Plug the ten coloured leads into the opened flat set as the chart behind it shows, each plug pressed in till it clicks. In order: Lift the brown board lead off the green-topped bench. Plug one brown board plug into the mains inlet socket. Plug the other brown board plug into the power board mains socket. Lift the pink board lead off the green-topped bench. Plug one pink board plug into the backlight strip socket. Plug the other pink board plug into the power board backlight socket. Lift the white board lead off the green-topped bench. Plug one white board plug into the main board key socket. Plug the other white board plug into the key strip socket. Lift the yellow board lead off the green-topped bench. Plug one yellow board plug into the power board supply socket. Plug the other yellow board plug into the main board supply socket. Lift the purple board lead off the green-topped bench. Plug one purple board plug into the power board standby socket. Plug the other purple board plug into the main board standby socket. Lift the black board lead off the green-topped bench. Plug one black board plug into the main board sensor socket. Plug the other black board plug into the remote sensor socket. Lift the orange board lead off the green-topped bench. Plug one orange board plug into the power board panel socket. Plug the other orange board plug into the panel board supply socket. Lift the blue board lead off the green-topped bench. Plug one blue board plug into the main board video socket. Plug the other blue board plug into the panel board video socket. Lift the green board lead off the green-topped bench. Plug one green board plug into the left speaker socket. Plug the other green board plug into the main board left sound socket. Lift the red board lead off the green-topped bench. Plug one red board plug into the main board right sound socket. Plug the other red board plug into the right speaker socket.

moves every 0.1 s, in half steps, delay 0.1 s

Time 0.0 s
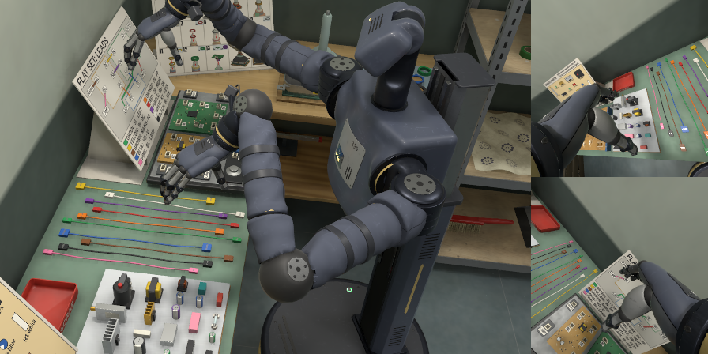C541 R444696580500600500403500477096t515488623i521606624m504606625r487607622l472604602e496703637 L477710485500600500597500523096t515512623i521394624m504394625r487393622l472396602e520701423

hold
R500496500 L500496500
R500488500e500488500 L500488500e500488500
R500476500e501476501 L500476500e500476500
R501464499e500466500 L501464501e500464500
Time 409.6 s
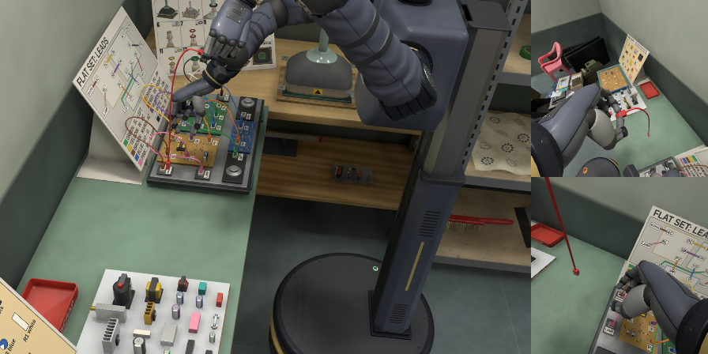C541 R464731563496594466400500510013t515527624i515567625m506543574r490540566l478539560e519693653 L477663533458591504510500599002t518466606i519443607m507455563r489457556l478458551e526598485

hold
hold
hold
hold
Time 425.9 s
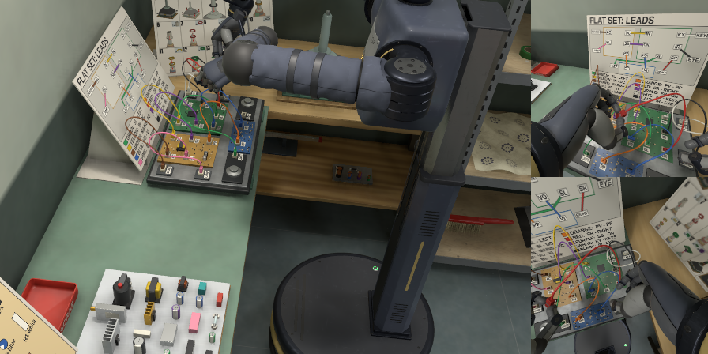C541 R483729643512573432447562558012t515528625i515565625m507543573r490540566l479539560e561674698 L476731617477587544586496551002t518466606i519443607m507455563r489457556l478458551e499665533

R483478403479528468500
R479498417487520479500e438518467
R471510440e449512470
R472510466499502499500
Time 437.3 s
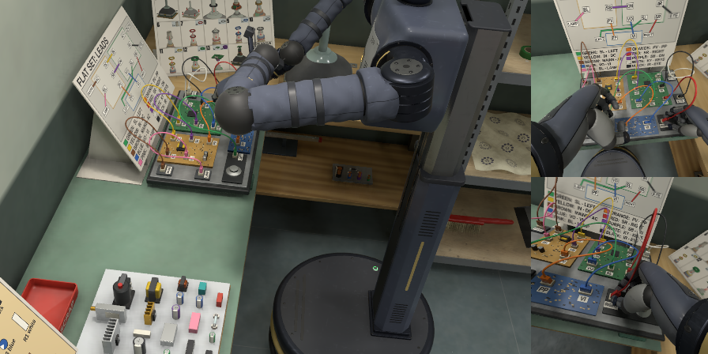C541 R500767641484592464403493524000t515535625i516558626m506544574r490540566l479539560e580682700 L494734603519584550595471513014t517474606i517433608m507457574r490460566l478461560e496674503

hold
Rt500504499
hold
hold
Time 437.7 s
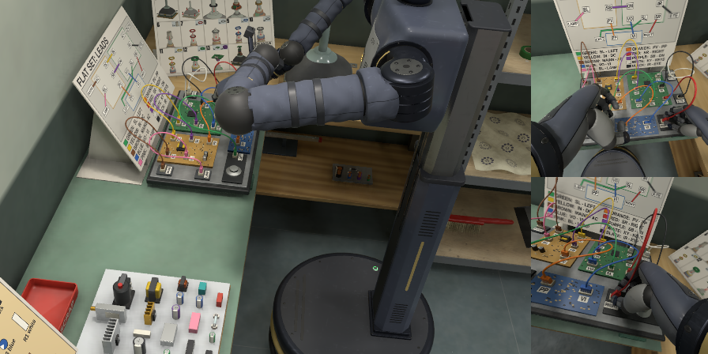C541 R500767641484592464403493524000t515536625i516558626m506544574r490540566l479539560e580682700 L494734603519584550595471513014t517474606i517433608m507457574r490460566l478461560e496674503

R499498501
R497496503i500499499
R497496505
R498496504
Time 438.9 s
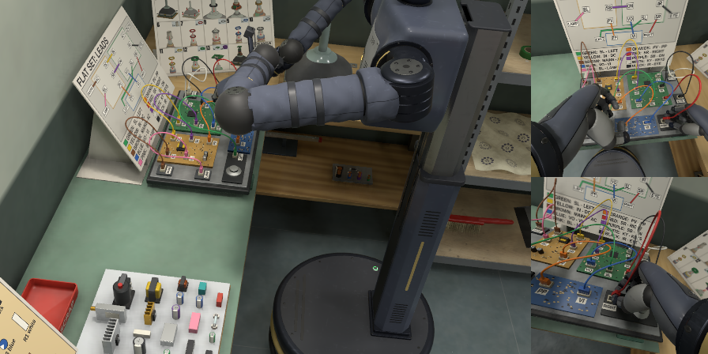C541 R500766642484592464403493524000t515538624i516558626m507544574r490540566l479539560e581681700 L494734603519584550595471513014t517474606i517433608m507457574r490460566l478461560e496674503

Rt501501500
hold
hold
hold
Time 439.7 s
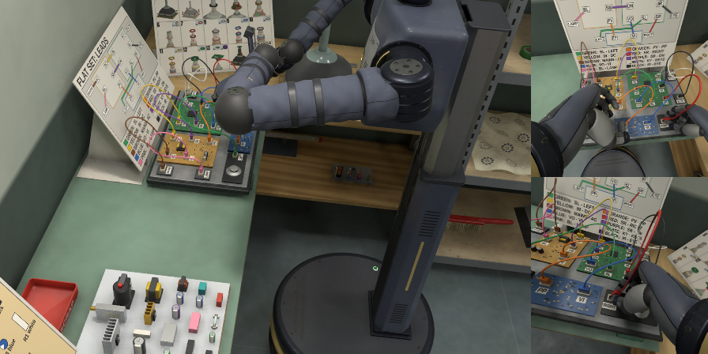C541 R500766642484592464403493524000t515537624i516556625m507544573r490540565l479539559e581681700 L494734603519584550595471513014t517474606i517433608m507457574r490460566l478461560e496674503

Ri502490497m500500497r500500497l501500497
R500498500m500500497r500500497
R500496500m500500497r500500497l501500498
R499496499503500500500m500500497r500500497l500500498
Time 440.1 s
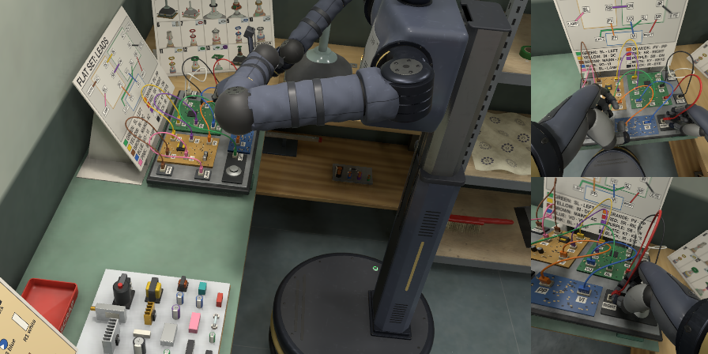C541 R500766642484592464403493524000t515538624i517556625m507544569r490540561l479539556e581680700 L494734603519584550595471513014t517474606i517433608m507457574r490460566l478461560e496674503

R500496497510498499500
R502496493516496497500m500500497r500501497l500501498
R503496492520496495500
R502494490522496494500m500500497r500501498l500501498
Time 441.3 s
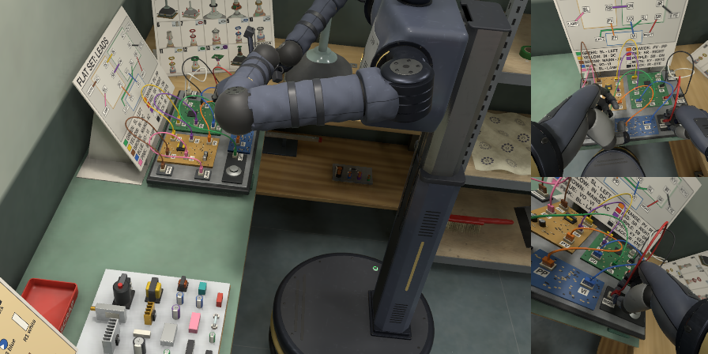C541 R501765640493600496401494516000t516538624i517556625m507545563r490543556l478541551e573686698 L494734603519584550595471513014t517474606i517433608m507457574r490460566l478461560e496674503

R500502500
R499506499
R499508499
R500508500
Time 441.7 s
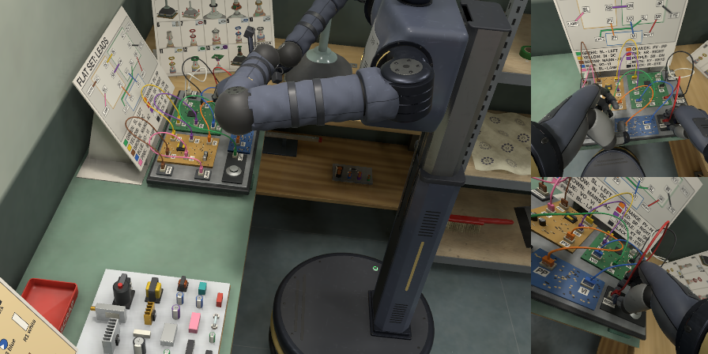C541 R501766640493600496401494516000t516538624i517556625m507545563r490543556l478541551e573686697 L494734603519584550595471513014t517474606i517433608m507457574r490460566l478461560e496674503

R501506501
R501506499
R501506499
hold
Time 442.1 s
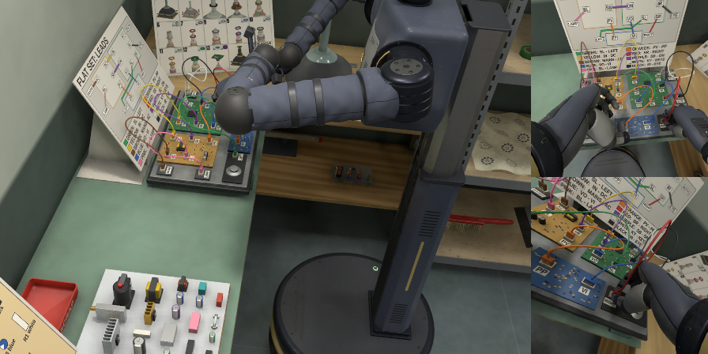C541 R501767640493600496401493516000t516539623i517556625m507545563r490543556l478541551e573687697 L494734603519584550595471513014t517474606i517433608m507457574r490460566l478461560e496674503

hold
R503502500
R503500500
hold
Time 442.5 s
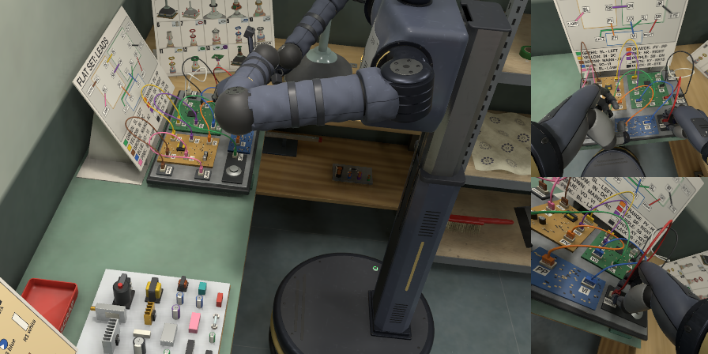C541 R501767640493600496401493516000t516539623i517556626m507545563r490543556l478541551e573687697 L494734603519584550595471513014t517474606i517433608m507457574r490460566l478461560e496674503

R503504500
R503506500
R503506500
hold
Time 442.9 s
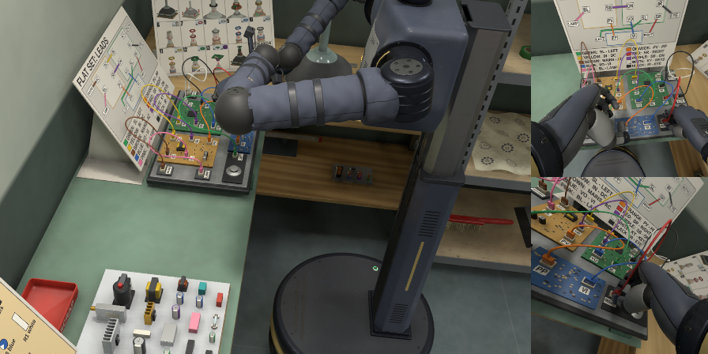C541 R501767640492600496401493516000t516539623i517557626m507545563r490543556l478541551e573687697 L494734603519584550595471513014t517474606i517433608m507457574r490460566l478461560e496674503

hold
Rt501504499i500495498
R500504500t500500501i500499500
Rt500498500i500501500
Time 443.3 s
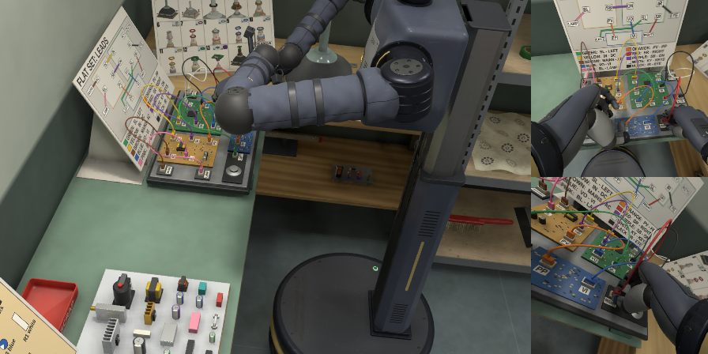C541 R501767640493600496401493516000t516538624i516557626m507545563r490543556l478541551e573687697 L494734603519584550595471513014t517474606i517433608m507457574r490460566l478461560e496674503

R500502500t500498500i500502500
Rt500499499
hold
Rt500501500
hold
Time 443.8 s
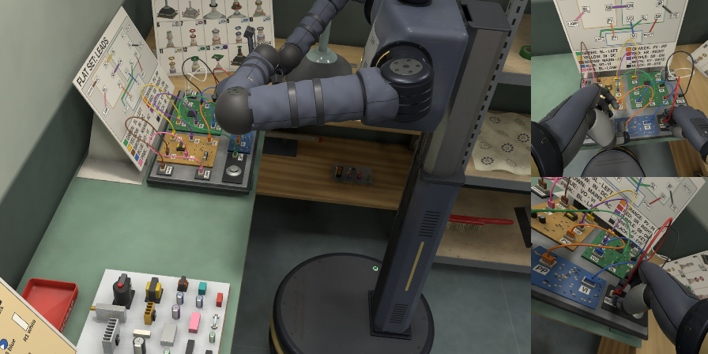C541 R501767640493600496401494516000t516537624i516559626m507545563r490543556l478541551e573687697 L494734603519584550595471513014t517474606i517433608m507457574r490460566l478461560e496674503

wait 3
Rt500497500i500502500
hold
Ri500503500m500500501r500500501l500500501
Rt500498500i499502500m500499505r500500503l500499504
R499496501499498499500t500498501m500499504r501497505l501497504
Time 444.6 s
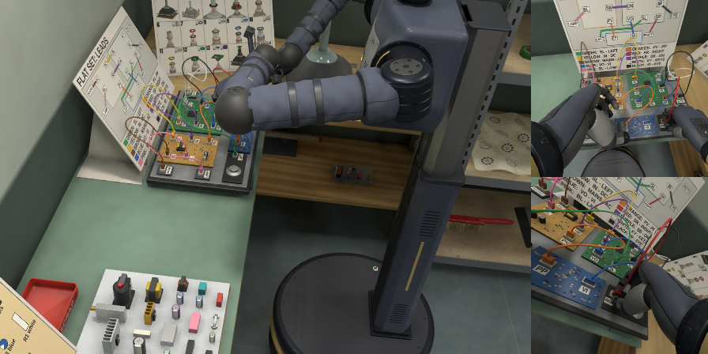C541 R501767640493600496401494516004t515534624i516562626m507545563r490542556l478541551e573687697 L494734603519584550595471513014t517474606i517433608m507457574r490460566l478461560e496674503

R496492501497494494500m500499507r500498506l500499504
R496488501496492493500t500498501m500500504r500499503l500500503
R497488500496492493500t500499500m499501504r500500502l501500503
R499492499m499500502r500500502l501500502
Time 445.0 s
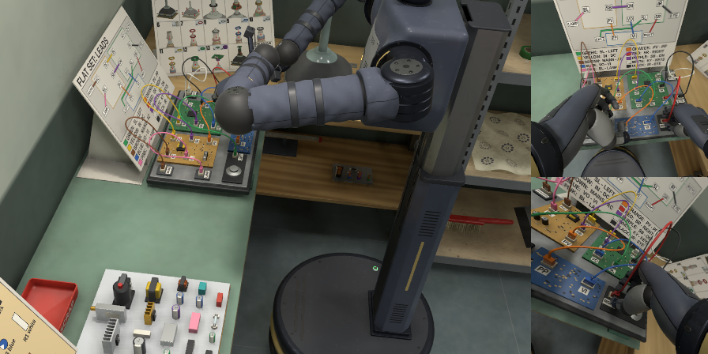C541 R500766640497600493401498512007t515532625i515563626m507544570r490540562l478540556e573684698 L494734603519584550595471513014t517474606i517433608m507457574r490460566l478461560e496674503

R499496499499498499500m500500502r500500502l501500502
Rm500500502r500500502
Rm500500502r500500502l500500501
hold
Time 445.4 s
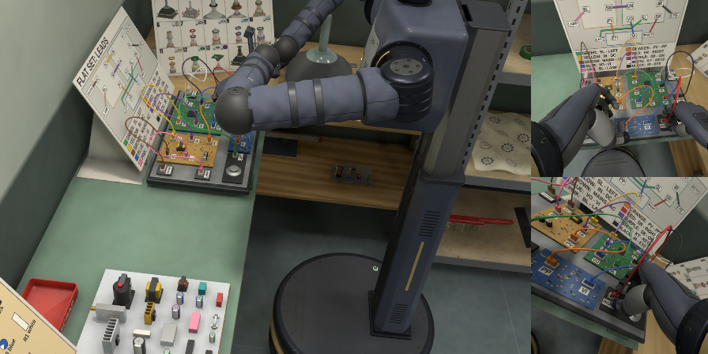C541 R500765640499600492401499510007t515531624i515563626m506544574r490540565l478539559e573684698 L494734603519584550595471513014t517474606i517433608m507457574r490460566l478461560e496674503

Rr500500501
hold
R501502501
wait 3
R501500501t500505500i501494500
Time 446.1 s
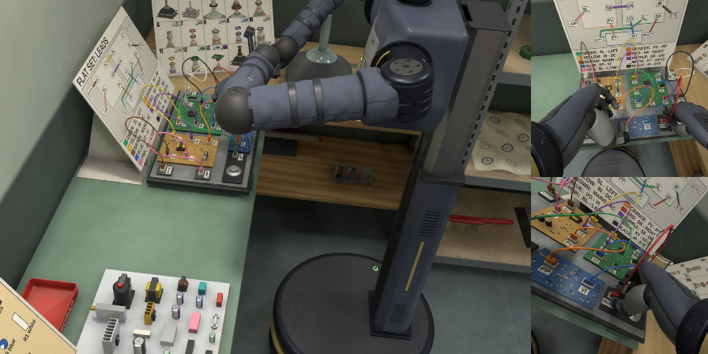C541 R500765640499600492401499510007t515531624i515563626m506544574r490540566l478539559e573684698 L494734603519584550595471513014t517474606i517433608m507457574r490460566l478461560e496674503

R503500500
Rt500505500i501494500
Rt500505500i500494500
Rt500503500i500499500
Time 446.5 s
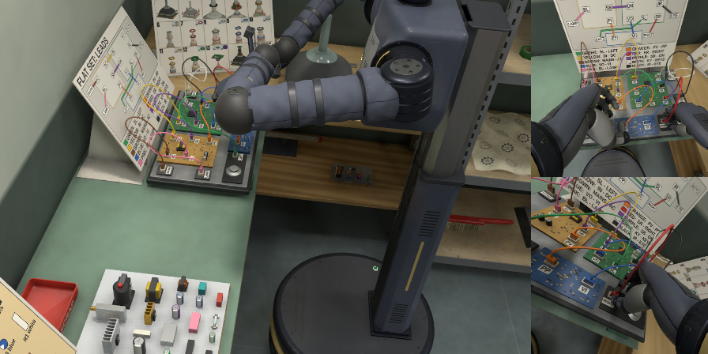C541 R501765640499600492401499510000t515536625i516557626m506544574r490540566l478539559e573684698 L494734603519584550595471513014t517474606i517433608m507457574r490460566l478461560e496674503

Rt500504499i500495498
Rt501508497i502491496m500500497r500500498l501500498
Rt501511496i502488495r500500497
Rt501513495i502487495m500500497r500500497l501500497
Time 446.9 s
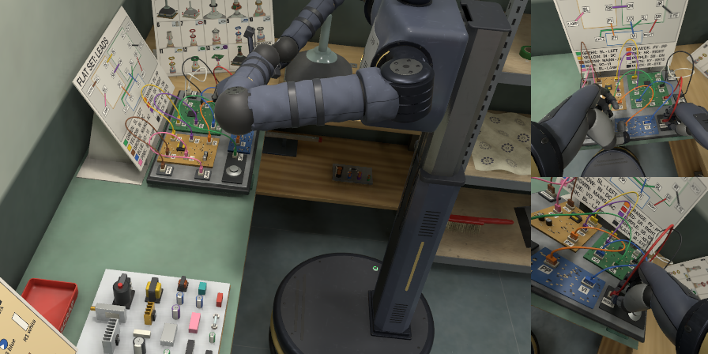C541 R501765640499600492401499510000t515537625i516556625m506544572r490540564l479540558e573684698 L494734603519584550595471513014t517474606i517433608m507457574r490460566l478461560e496674503

R500504500t502520492i503480492m500500497r500500497
R500508500t502521491i504479490m500500497r500500497l500500498
R501510499t502522491i503477490m500500497r500500497l500500498
R501514499i501477489m500500497r500500497l500500498
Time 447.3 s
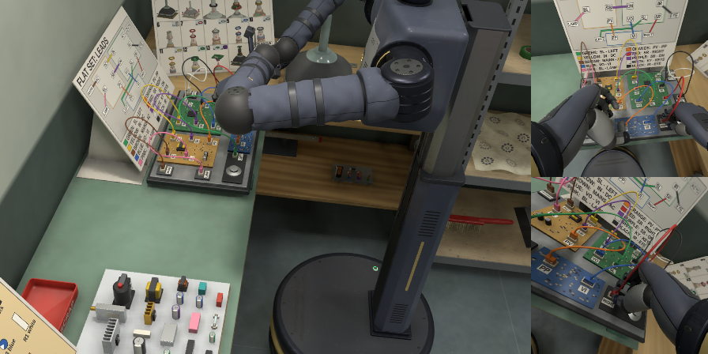C541 R501766640498600492401499510000t515539624i517555625m506544568r490540560l479540555e573684698 L494734603519584550595471513014t517474606i517433608m507457574r490460566l478461560e496674503

R503518500m500500497r500501497l500501498
R504520502
R504520502m500500497r500501498l500501498
R503516500
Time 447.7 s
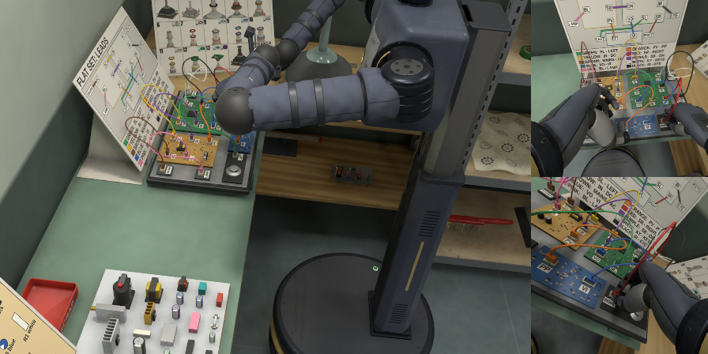C541 R501767640498600492401499510000t514539624i517555625m506544565r490541558l478541552e573685698 L494734603519584550595471513014t517474606i517433608m507457574r490460566l478461560e496674503

R503510500
R503506500m500501499r499501499l500501499
hold
R503506500
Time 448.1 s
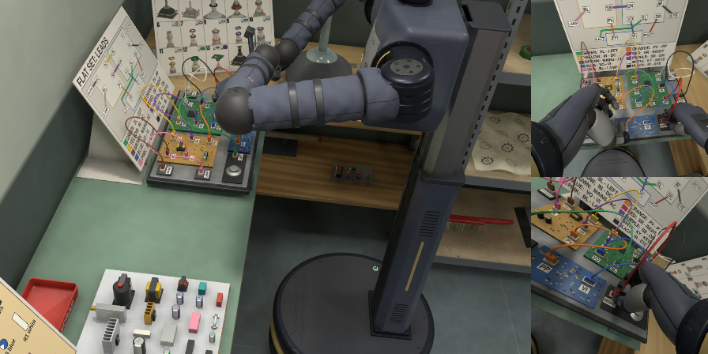C541 R501767640498600492401499510000t514539624i517555625m506545563r490542556l478542551e573685698 L494734603519584550595471513014t517474606i517433608m507457574r490460566l478461560e496674503

R503506500501500499500r500502499
hold
hold
Rt503521491i504478490 Lt499504500i499496500
Rt502513495i502486494m500500502r500499502l500499501 Lt499507501i499493500
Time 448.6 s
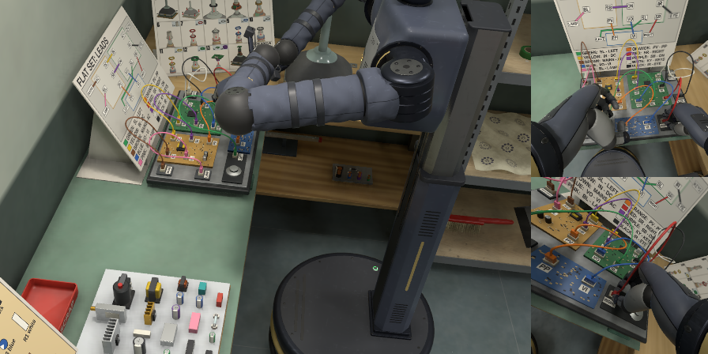C541 R501767640498600493401499510000t514539624i517555625m506545563r490543555l478542551e573685698 L494734603519584550595471513014t517474606i517432608m507457574r490460566l478461560e496674503

Rt501497499i500502499m500499505r500498506l501498505
Rt501486501i499514500m500497508r500498509l501498507 Lt500503500
Rt501484501i499515500m500499508
Ri499513500r500499505l500499504
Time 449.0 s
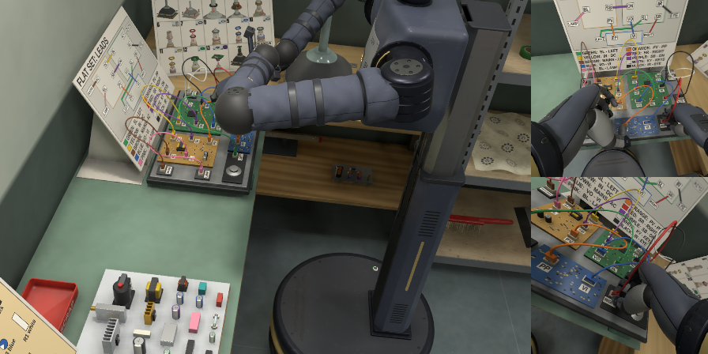C541 R501768640499600493401499510008t515531624i516563625m506543570r490541563l479540557e573685698 L494734603519584550595471513024t516481607i516426608m507457574r490460566l478461560e496674503

Rt500495500i500504500m500500502r500500502l500500502
Rt500499500m500500502r500500501l500500501
Ri500499500 L500500497
Rt500501500 L500496492
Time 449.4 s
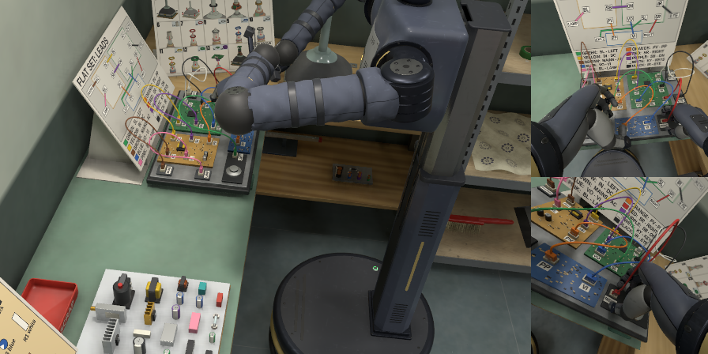C541 R501768640499600493401499510020t515522624i515571625m506543574r490541566l478539559e573685698 L494734603519584550595471513024t516481606i516426608m507457574r490460566l478461560e496674503

R499496501 L501492483
R500486508 L503486470
R503472519 L505482461
R512452532497500500500 L505480452
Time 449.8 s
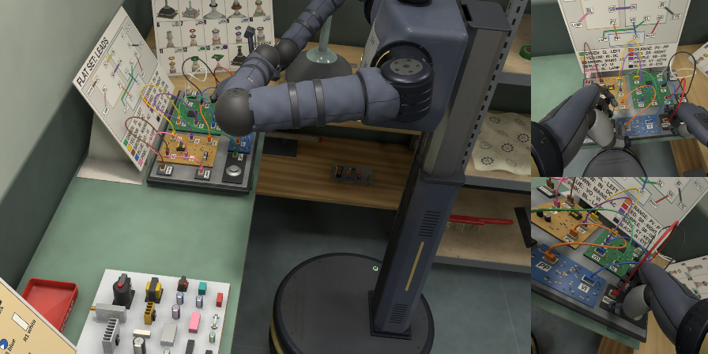C541 R501766642499600493401499510019t515523624i515571625m506543574r490541566l478539559e575682699 L494732598519584550595471513024t516481606i516426608m507457574r490460566l478461560e496672497

R523436541494500500500 L504478448
R530422543490500501500 L506476446
R536412540490500501500 L506474446
R541406533489500499500 L506476446
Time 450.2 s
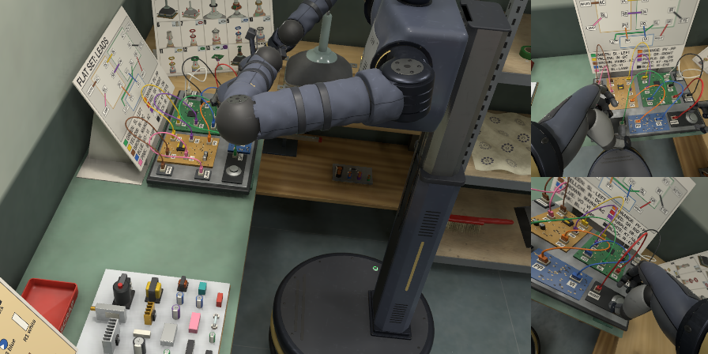C541 R506751650498599488401499510019t515523624i515571625m506543574r490541566l478539559e587665703 L495727587519584550595471513024t516481606i516426608m507457574r490460566l478461560e499668485

R543402524489498499500 L504476448
R542402516490498501500e581418486 L505482458
R542406514490500501500 L503488470
R533424510490500501500 L501492483
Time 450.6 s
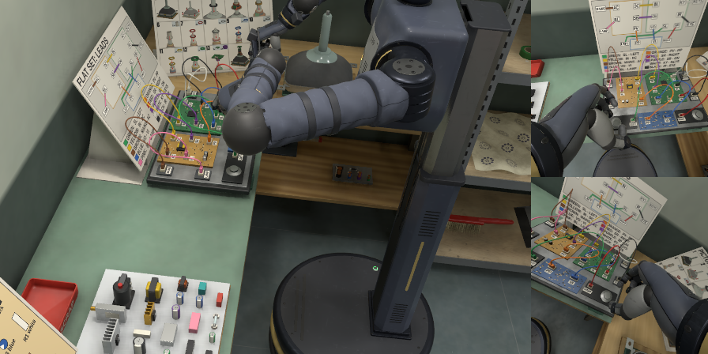C541 R515730655498598480400500510019t515523624i515571625m506543574r490541566l478539559e605647700 L496722577519584551595471513024t516481606i516426608m507457574r490460566l478461560e502665475

R524446508 L500494492
R512468505496500498500
R505484503
R501494501
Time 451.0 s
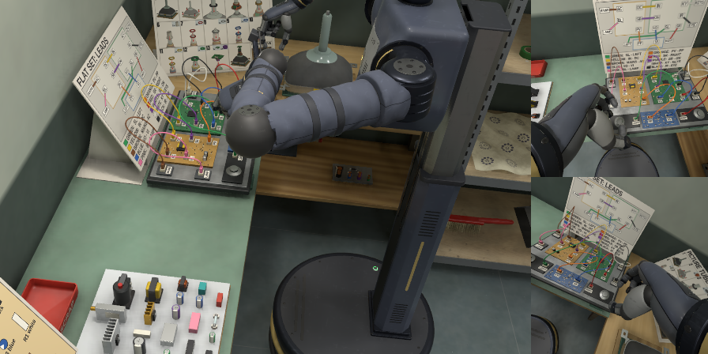C541 R520719656497597476400500510019t515523624i515571625m506543574r490541566l478539559e612639697 L496721575519584550595471513024t516481606i516426608m507457574r490460566l478461560e502664474

hold
hold
hold
hold
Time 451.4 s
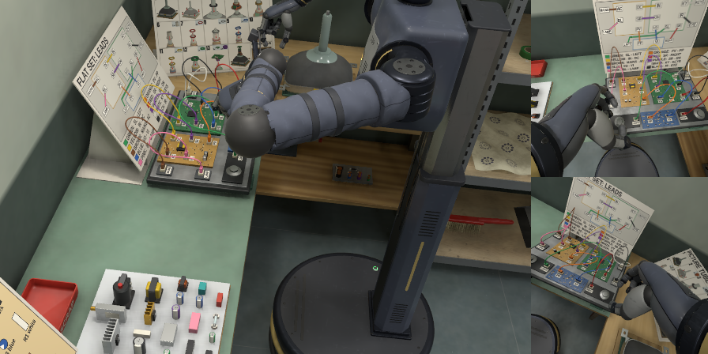C541 R520718656498597476400500510019t515523624i515571625m506543574r490541566l478539559e612638696 L496721575519584550595471513024t516481606i516426608m507457574r490460566l478461560e502664474

L499500499
hold
hold
hold
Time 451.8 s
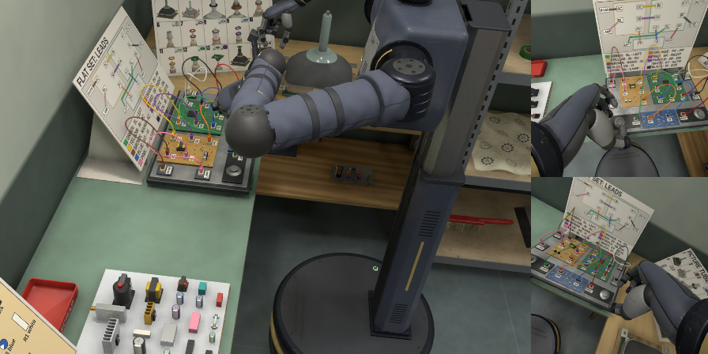C541 R520718656498597476400500510019t515523624i515571625m506543574r490541566l478539559e612638696 L496721575519584550595471513024t516481606i516426608m507457574r490460566l478461560e502664474

hold
hold
hold
hold
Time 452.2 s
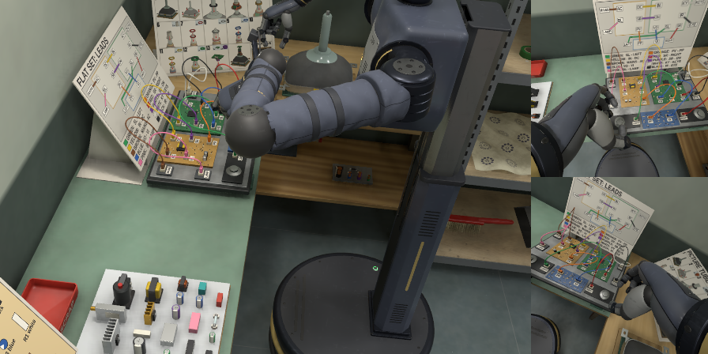C541 R520718656498597476400500510019t515523624i515571625m506543574r490541566l478539559e612638696 L496721575519584550595471513024t516481606i516426608m507457574r490460566l478461560e502664474

done
